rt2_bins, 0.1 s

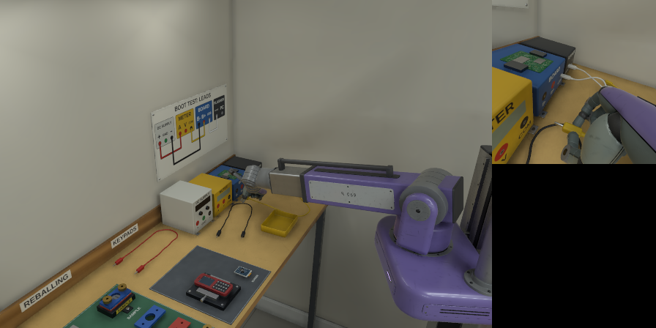R 568 -457 43, 38 -19 -91, -45 -89 0, 0, tips 18 36 104, 19 58 103, 7 33 70, -8 29 65, -16 31 57. Base. Camera 442 953 845, 8 -91 -41, -100 -9 0

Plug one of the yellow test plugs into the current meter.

0 133 127 125 127 128 129 254 128 128 128 128 128 128 128 128 128 128 128 128 128 128 128 128 128 128
